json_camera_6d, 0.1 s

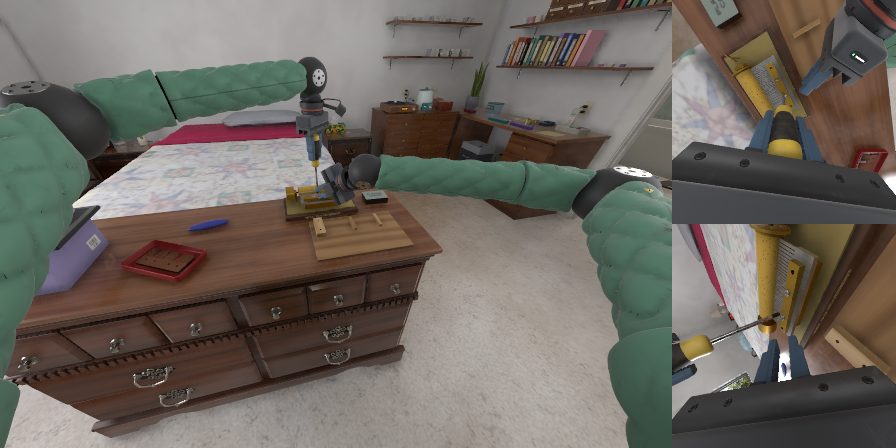R -52 -103 737, -61 15 78, 43 89 17, 14. L -67 -221 716, 0 81 59, -45 52 -72, 29. Base. Head -6 35. Camera 461, 0 -81 -58
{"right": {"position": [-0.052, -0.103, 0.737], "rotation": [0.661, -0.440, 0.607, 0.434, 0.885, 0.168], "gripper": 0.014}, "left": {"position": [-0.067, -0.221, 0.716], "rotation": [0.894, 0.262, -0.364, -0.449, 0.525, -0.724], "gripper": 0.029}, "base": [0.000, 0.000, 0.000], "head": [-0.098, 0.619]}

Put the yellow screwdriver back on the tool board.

{"right": {"position": [-0.051, -0.103, 0.737], "rotation": [0.661, -0.439, 0.608, 0.433, 0.885, 0.169], "gripper": 0.014}, "left": {"position": [-0.043, -0.224, 0.722], "rotation": [0.893, 0.264, -0.366, -0.451, 0.524, -0.722], "gripper": 0.000}, "base": [0.000, 0.000, 0.001], "head": [-0.097, 0.619]}
